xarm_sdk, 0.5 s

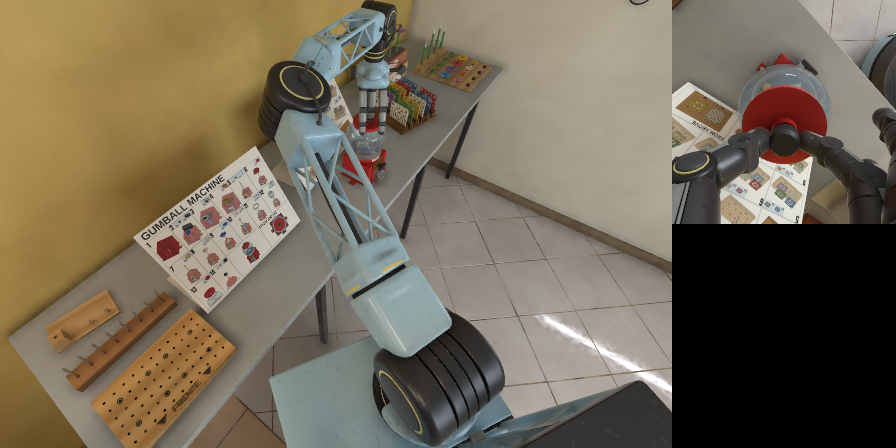R 854 -289 276, 0 0 -100, -94 33 0, 24, tips 0 -25 176, 30 95 176, 0 23 177, -30 95 176. Base. Camera 9 175 919, 56 -23 -80, -38 -93 0
arm.set_servo_cartesian([854.0, -288.7, 276.4, 179.9, 0.2, -109.2])
arm.set_gripper_position(135)
arm.move_thumb(0.0, -24.5, 175.6)
arm.move_index(30.3, 95.3, 175.5)
arm.move_middle(0.0, 23.0, 177.4)
arm.move_ring(-30.3, 94.7, 176.2)
base.move(0.0, 0.0, 0.0)

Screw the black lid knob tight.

arm.set_servo_cartesian([854.4, -288.7, 275.9, 179.9, 0.3, -109.2])
arm.set_gripper_position(52)
arm.move_thumb(0.0, -15.7, 171.9)
arm.move_index(30.3, 95.4, 175.5)
arm.move_middle(0.0, 9.1, 172.7)
arm.move_ring(-30.3, 94.8, 176.1)
base.move(-0.1, 0.0, 0.0)
